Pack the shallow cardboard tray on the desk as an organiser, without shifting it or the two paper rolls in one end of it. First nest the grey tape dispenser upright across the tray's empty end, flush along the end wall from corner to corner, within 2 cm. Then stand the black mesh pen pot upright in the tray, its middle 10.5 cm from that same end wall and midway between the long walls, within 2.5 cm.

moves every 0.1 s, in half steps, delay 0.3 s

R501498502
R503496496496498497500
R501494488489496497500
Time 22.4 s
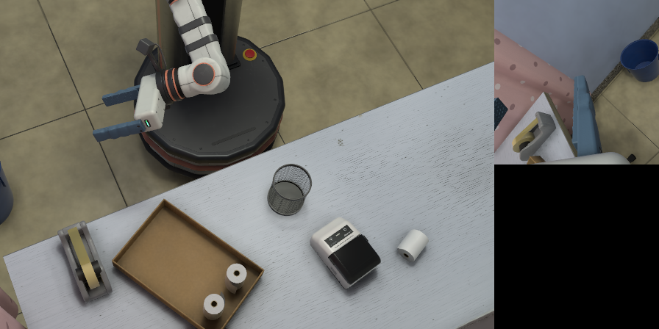C565 R456786414408537490504538593096e487752481

R501488477481494494500
R502484470475492491500
R501480463470490486500
R502478461469490485500
R502478461470490482500
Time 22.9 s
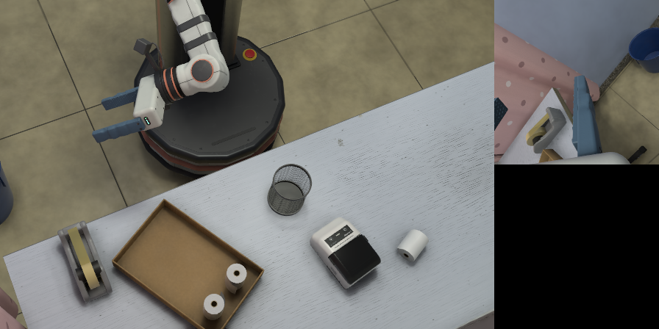C565 R456784410410539482503547588096e486752482

R504480460472490481500
R505478461471490479500
R503478462473490478500
R501478463474492477500
R501476463475492475500
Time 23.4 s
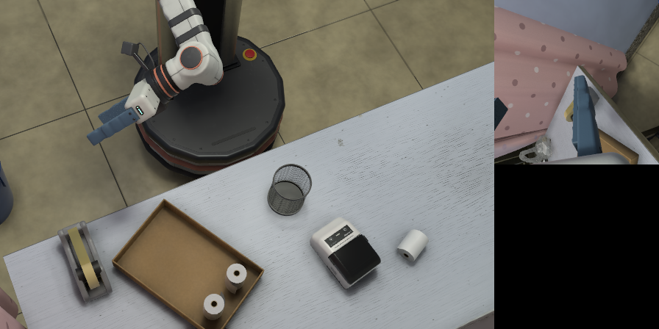C565 R457779399420546462506569572096e481752482

R503476462477492474500
R504476464479492473500
R502476465480494470500
R502476465481494469500
R503476467483494468500
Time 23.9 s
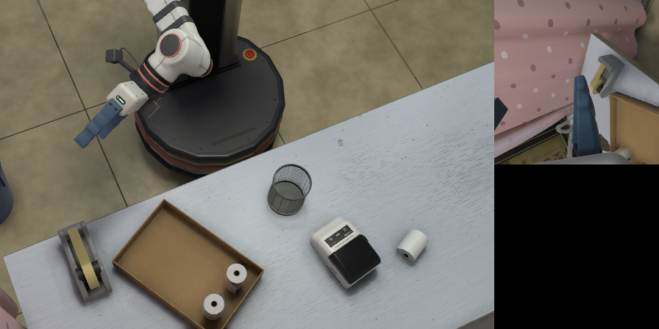C565 R457773388436554445520581556096e474751481

R501476468485496467500
R501474468488496468500
R502474470489496467500
R500474470491496466500
R500472470493498465500
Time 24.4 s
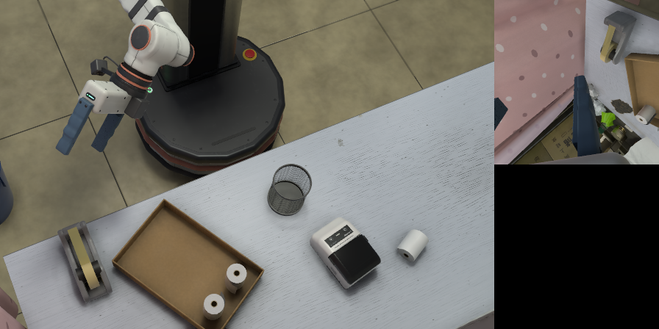C565 R457767378457561434543579545096e461746477

R500472470497498463500
R499472473499498464500
R498472474502500465500
R499472476504500464500
R497472477506500465500
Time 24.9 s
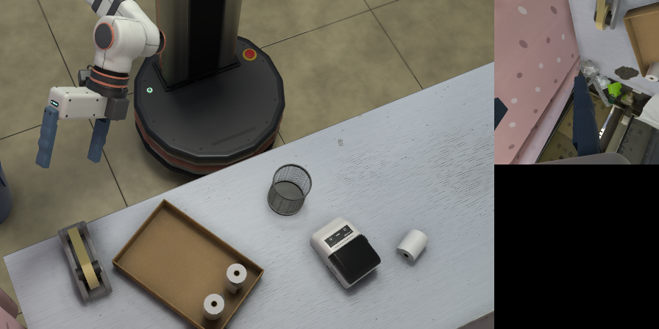C565 R457760369481568429566562542096e444734471

R497470477509502466500
R495468478512504467500
R493468479515504467500
R492468480515504469500
R493470483516506471500
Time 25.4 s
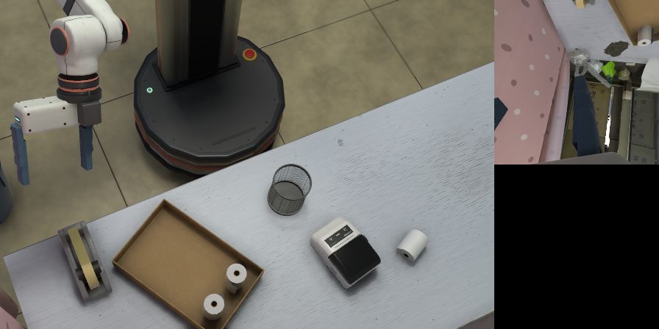C565 R456752362504575434583534544096e431711464

R495474487517504477500
R498480492514502484500
R501488497509502491500
R501494502
hold
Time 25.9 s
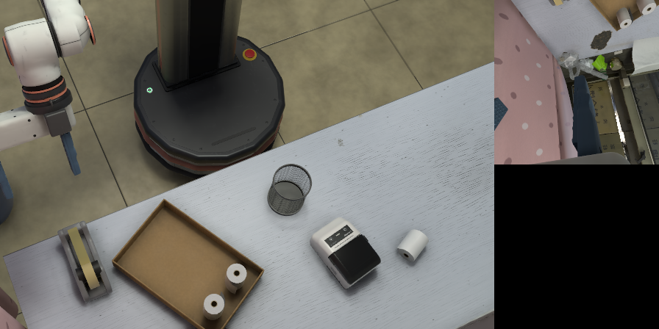C565 R453744357523581446590504543096e437712455

hold
hold
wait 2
R504498503
hold
R502498504
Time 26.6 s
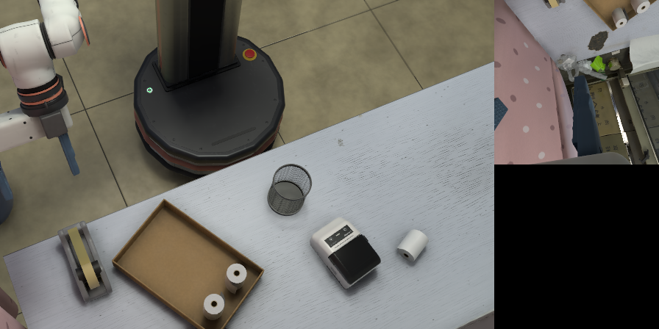C565 R453743357524582448590500543096e439713452

R502498504
hold
hold
R502504504
R502514504e500514500
R502522504e501526497
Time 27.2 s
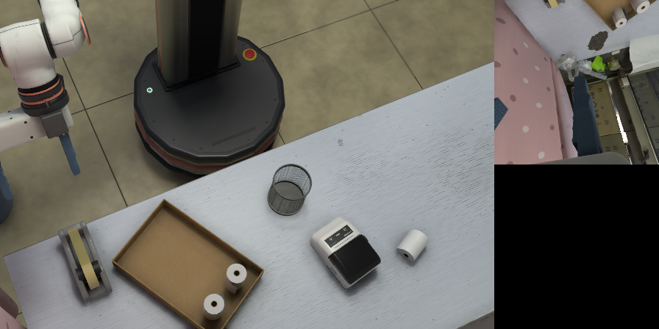C565 R453743357524582448590500543096e439712453

R501530502e501534497
R501538502e502538499
R501548502e503542501
R502546504e503542501
R502538504e500540500
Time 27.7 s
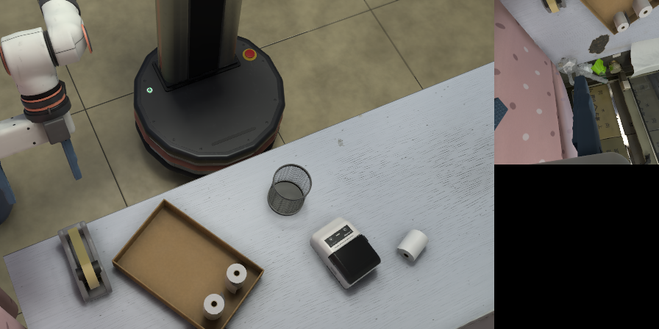C565 R453749357524582448590500543096e439717453

R501538502e500540500
R503536501e502540499
R504538503e502540499
R502536504e500538500
R501538502e500538500
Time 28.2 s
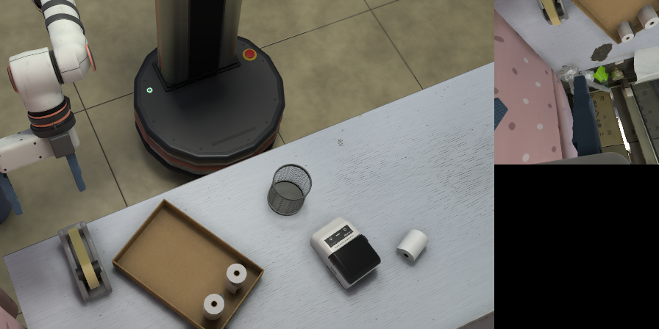C565 R453762357524582448590500543096e439729453

R501534502e501536497
R501532502e499536498
R501536502e500538500
R502538504e500538500
R502536504e500538500
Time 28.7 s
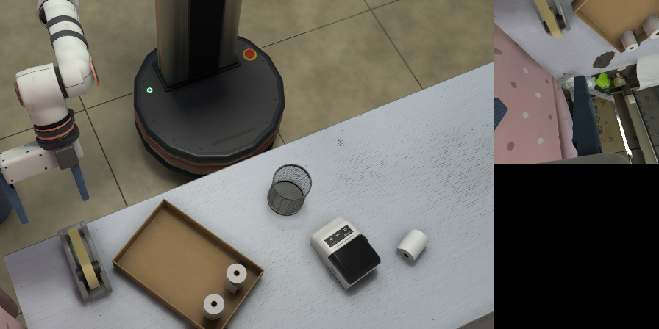C565 R453772357524582448590500543096e439739453

R501534502e501538497
R501536502e502538499
R501536502e500538500
R502536504e500538500
R502536504e500540500
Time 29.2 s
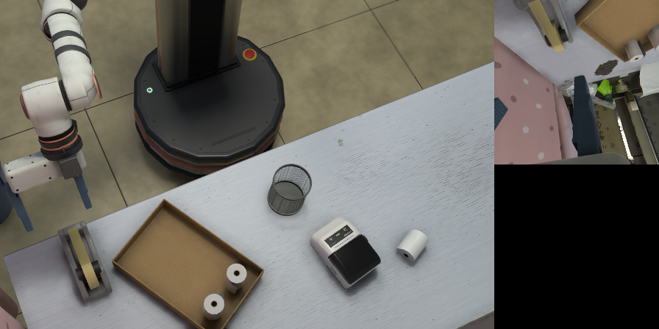C565 R453783357524582448590500543096e439750453

R501540502e502542499
R503540501e502542499
R503538501e502540499
R501536502e500538500
R501534502e500538500
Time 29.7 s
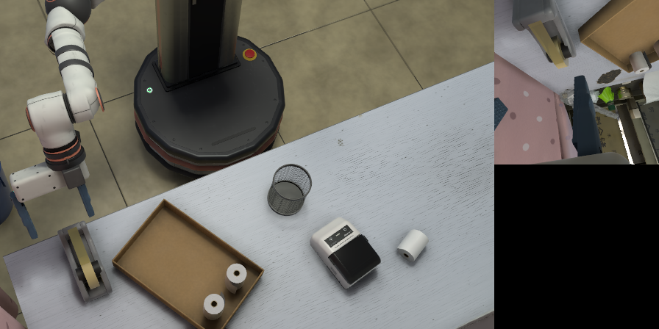C565 R453794357524582448590500543096e439761453

R501530502e499536498
R502522504e499532498
R502512504e499520498
R501504502
hold
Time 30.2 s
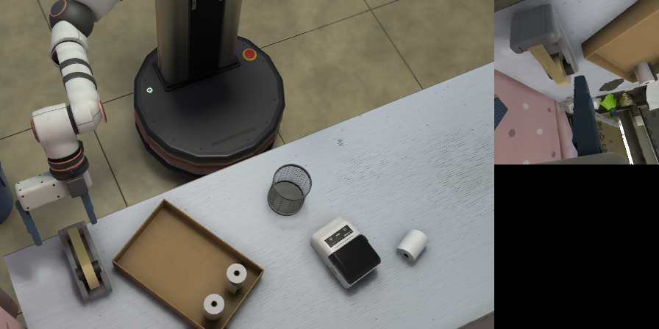C565 R453803357524582448590500543096e439771453

hold
hold
R509508486
R517518468
R527532452
R529540444
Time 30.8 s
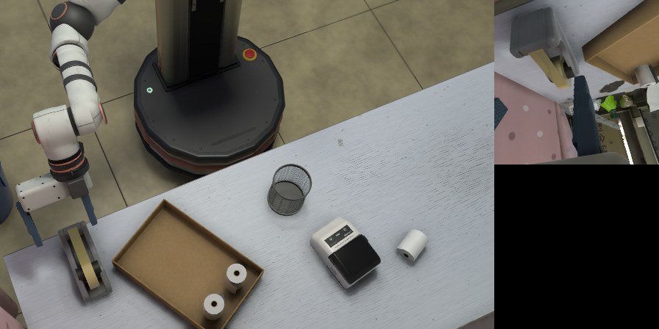C565 R453804357524582448590500543096e439774453

R523542454
R514540470
R505534484
R500526491
R500514496
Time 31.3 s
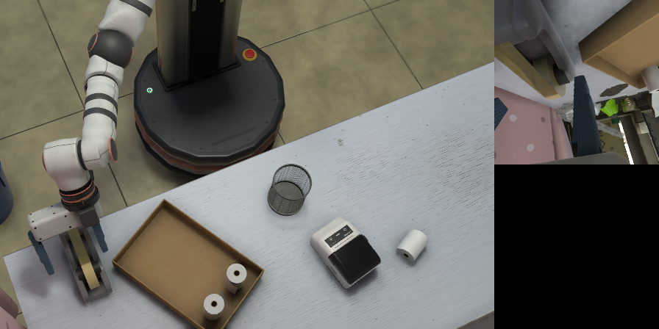C565 R459813345525582449590500543096e460778439

R500502500
R501498502500500500500
hold
hold
R500498504500500500460
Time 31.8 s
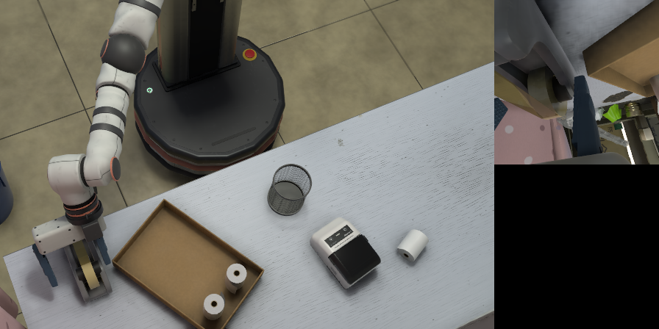C565 R459819341524582448590500543096e466776436

R500498504500500500460
R502498504498500501460
R502498504498500501460
R505500504502500499460
R503500505502500499490
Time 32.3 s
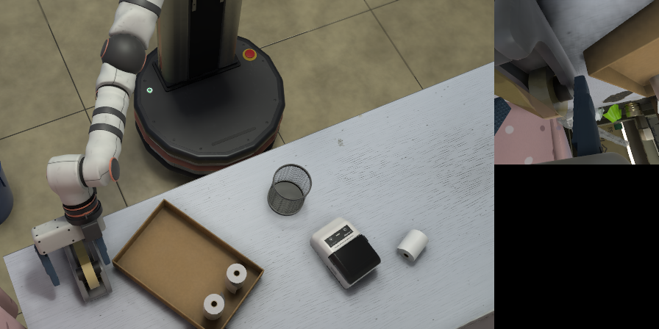C565 R459819342525582449590500543081e466775436

R503496505500500500490
R503482505500500500490
R505462504500502500500
R511438503498510501500
R519430506498520501500
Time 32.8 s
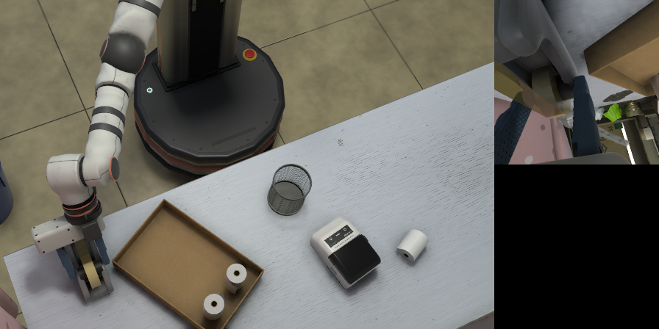C565 R459819341524582448590500543058e465776436

R526446507498528501500
R531468507498532501500
R532484506498532501500
R531488507498532501500
R531490507500534500500
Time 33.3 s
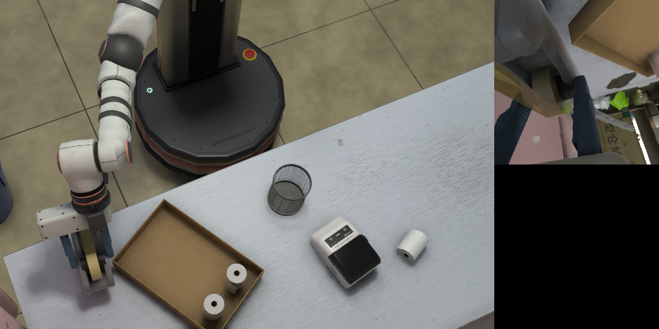C565 R463807342517582446596500529057e465779438

R531492507500534500500
R533494507498532501500
R533494507498532501500
R531494508500534500500
R531494508500534500500
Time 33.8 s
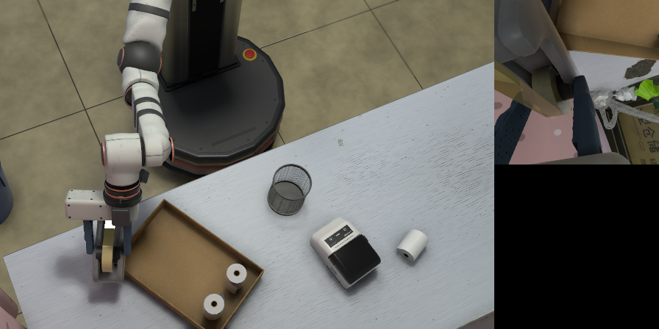C565 R471805343498582443600500497057e474784438

R531496508501532502500
R531498511501532502500
R531498511500532500500
R530500509500530500500
R523504508500522500500
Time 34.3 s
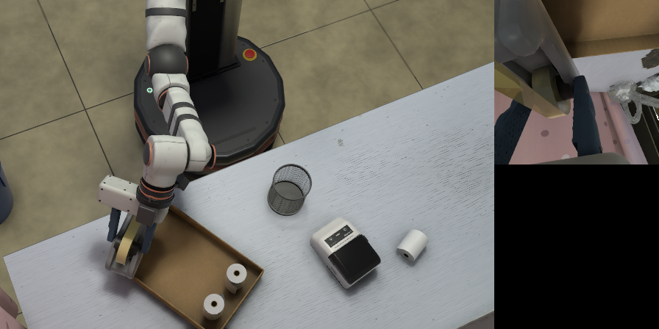C565 R479805345480582446594500465057e488784437

R515506508500514500500
R507502505501506502500
hold
hold
hold
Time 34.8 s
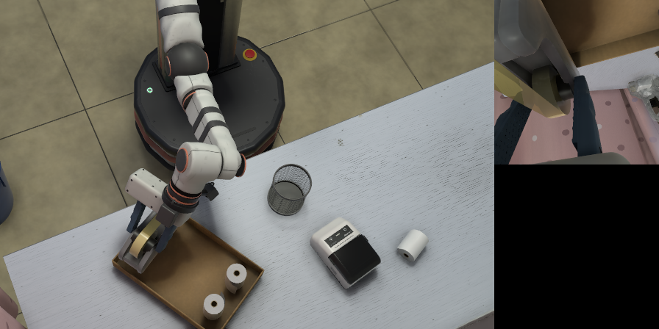C565 R486807346468582453582500443057e497781437

hold
R501494506
R499494507
hold
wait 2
R500510504
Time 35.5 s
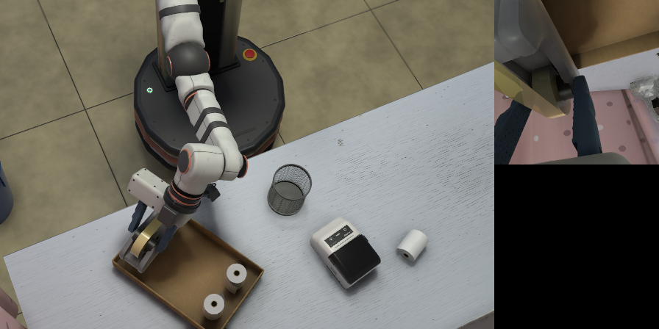C565 R486808346467582453582500443057e498781437

R500526504
R500536504
R500534504
R499524507
R499514507
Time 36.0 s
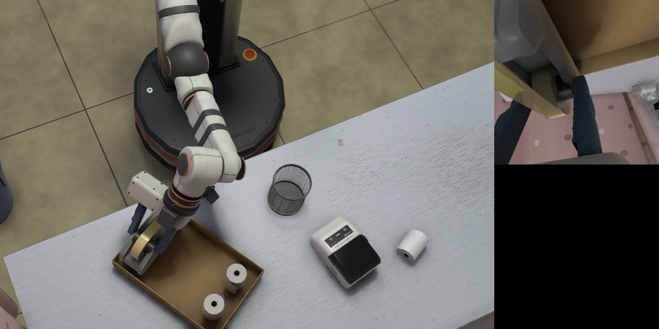C565 R486812346467582453582500443057e497782437

R501504506
hold
hold
hold
R500500504500500500538
hold
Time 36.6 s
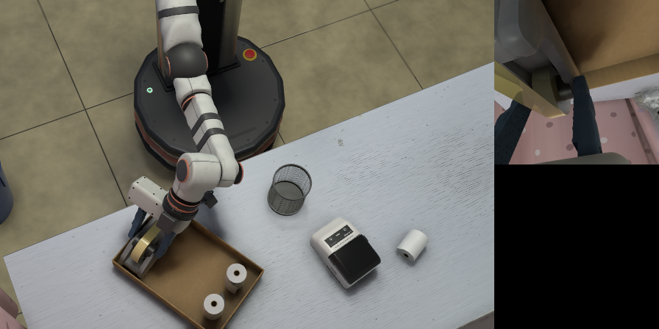C565 R485818347467582453582500443057e497784439

hold
hold
hold
R501498502
R503486501
R504466500
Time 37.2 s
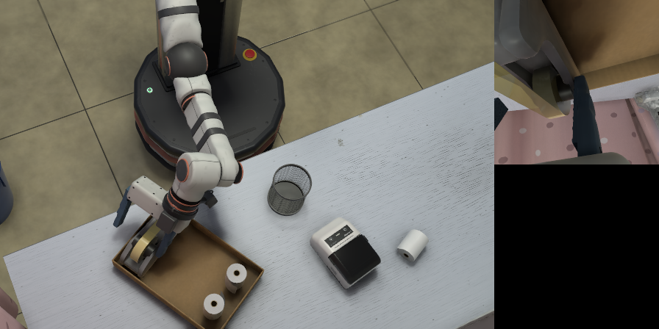C565 R485818347467582453582500443096e497784439

R509440500499502498500
R510418502497502495500
R520418508492504489500
R532438513486508478500
R541462514485512472500
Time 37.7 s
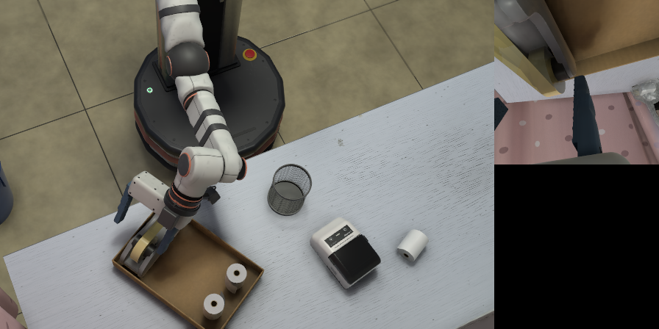C565 R486809346468582453581499442096e497782437

R543480513486512469500
R546488514488512468500
R544492515491512466500
R544492515493512465500
R545494517496510466500
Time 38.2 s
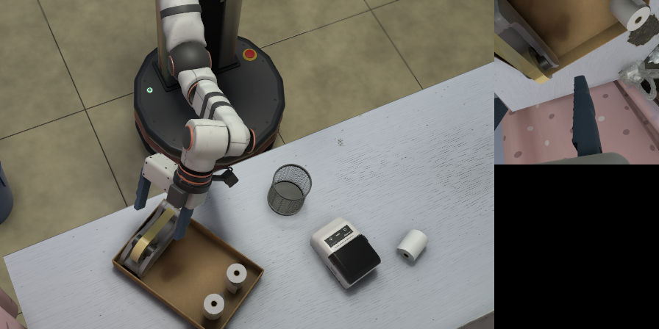C565 R496797349482582445572473436096e498783438

R545494517497510465500
R545494517500512466500
R543492518505512466500
R543492518506510465500
R543492518507510467500
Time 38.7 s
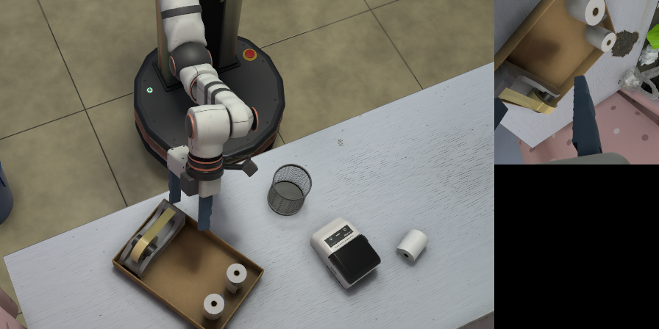C565 R508795354502582443551450431096e499787441

R544494520510510468500
R544494520512510467500
R544492520515512467500
R544492520516512471500
R544494520519510472500
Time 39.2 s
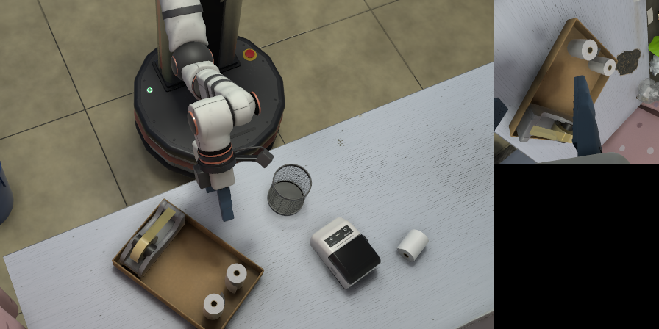C565 R520794358522582448526443422096e500787442

R542494521522510473500
R541492522523510474500
R542492521524510476500
R542494521526512477500
R542496523527512479500
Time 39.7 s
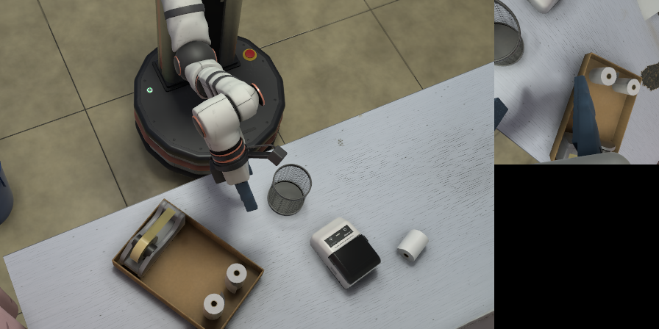C565 R532792364539582459501455411096e501786441

R542496523526510482500
R541500522528510485500
R539506522529510487500
R533512519526510489500
R523522513517506493500
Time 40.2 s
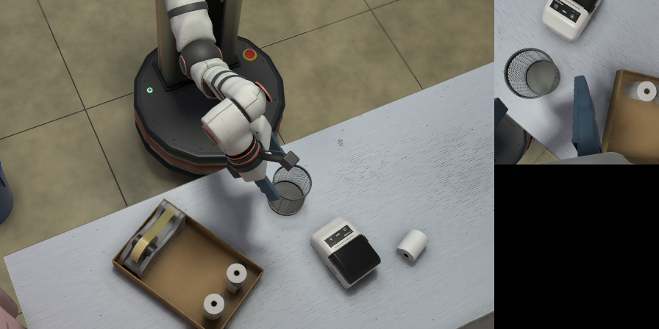C565 R543791369551582475484481403096e504782440

R514520509510502497500
R505510504
hold
hold
hold
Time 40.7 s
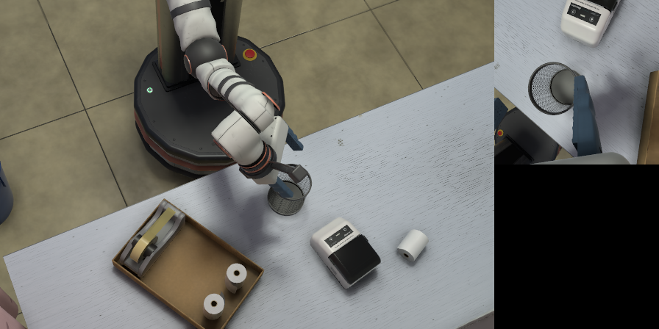C565 R550796372556582487477500403096e506781439

hold
hold
R501498502
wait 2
R509510500
R516524496
R518540495
R515548499
R508544503
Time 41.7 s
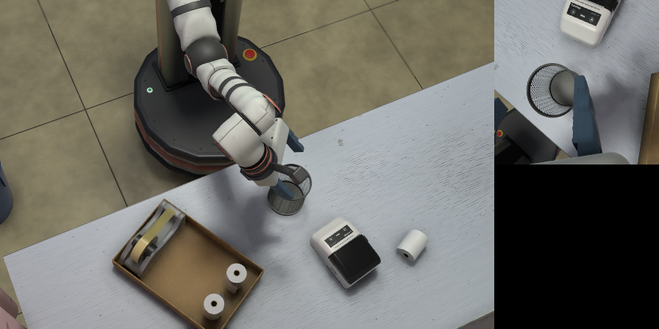C565 R551797372556582487477500403096e507781440

R503534505
R501526511
R502520512
hold
R502502504
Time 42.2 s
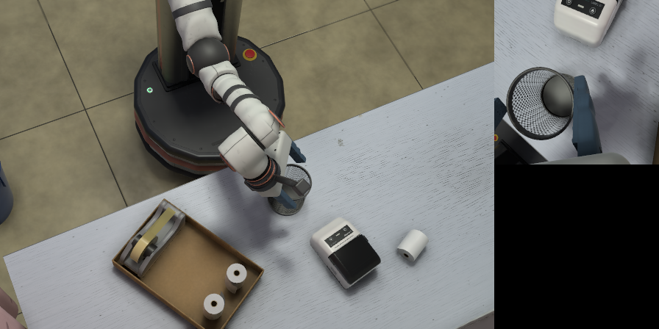C565 R553809372556582487477500403096e508783442

hold
hold
R501498502500500500475
hold
hold
hold
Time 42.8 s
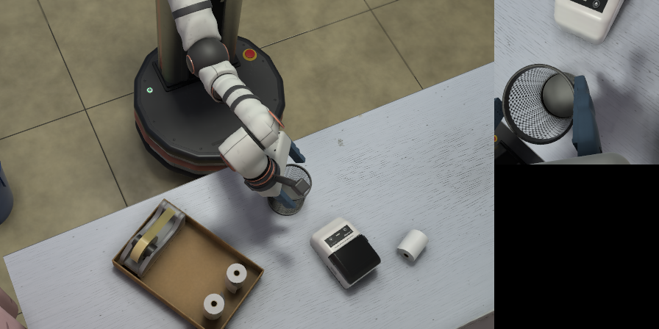C565 R553811373556582487477500403096e508786443

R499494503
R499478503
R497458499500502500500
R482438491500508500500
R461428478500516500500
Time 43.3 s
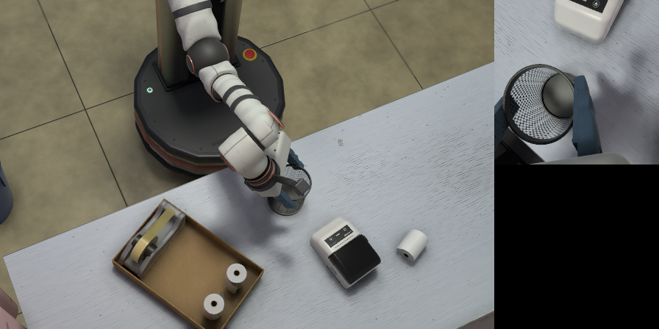C565 R553811373556582487477500403079e508785443

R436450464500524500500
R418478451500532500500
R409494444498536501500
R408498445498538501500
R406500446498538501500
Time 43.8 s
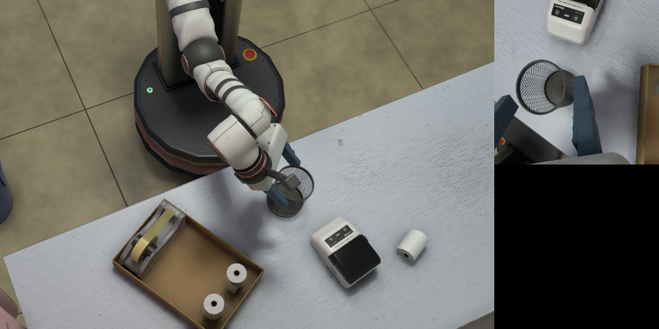C565 R545796367554582481466500406080e504780438

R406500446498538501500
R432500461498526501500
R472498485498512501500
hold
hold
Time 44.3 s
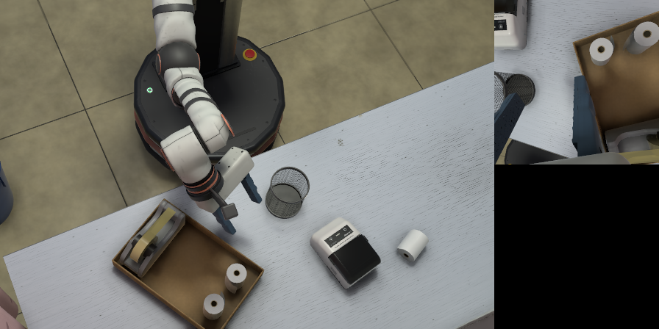C565 R519796351544582464435501424071e492777434

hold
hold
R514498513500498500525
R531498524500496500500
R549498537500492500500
